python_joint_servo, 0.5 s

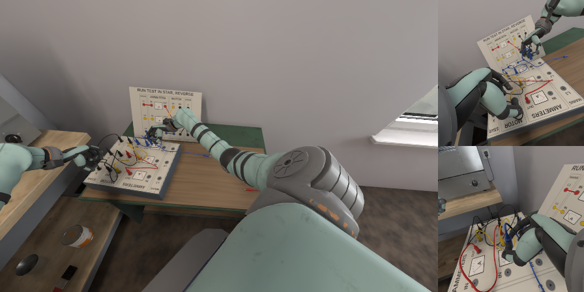R joints 39 22 3 64 89 -77 32, 607 -186 190, -10 80 -60, 99 6 -9, 3, tips 13 26 90, 17 45 92, 6 38 53. L joints 64 23 -40 61 98 -75 17, 583 3 239, -26 -27 -93, -72 69 0, 11, tips 14 -22 90, 14 -57 92, 6 -36 62. Torso joints 297. Base. Head -46 46. Camera 86 -59 698, 42 -50 -75, -72 -69 5
right.servo_j([0.673, 0.376, 0.048, 1.110, 1.556, -1.343, 0.551])
right.gripper.move(0.003)
right.move_thumb(0.013, 0.026, 0.090)
right.move_index(0.017, 0.045, 0.092)
right.move_middle(0.006, 0.038, 0.053)
left.servo_j([1.117, 0.395, -0.693, 1.061, 1.713, -1.303, 0.300])
left.gripper.move(0.011)
left.move_thumb(0.014, -0.022, 0.090)
left.move_index(0.014, -0.057, 0.092)
left.move_middle(0.006, -0.036, 0.062)
torso.move(0.297)
base.move(0.000, 0.000, 0.000)
head.move(-0.810, 0.802)

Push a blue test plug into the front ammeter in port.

right.servo_j([0.648, 0.319, 0.088, 0.934, 1.525, -1.187, 0.331])
right.gripper.move(0.000)
right.move_thumb(0.015, 0.035, 0.087)
right.move_index(0.018, 0.036, 0.086)
left.servo_j([1.117, 0.395, -0.693, 1.063, 1.713, -1.303, 0.301])
left.move_index(0.014, -0.056, 0.091)
left.move_middle(0.006, -0.037, 0.063)
head.move(-0.808, 0.801)
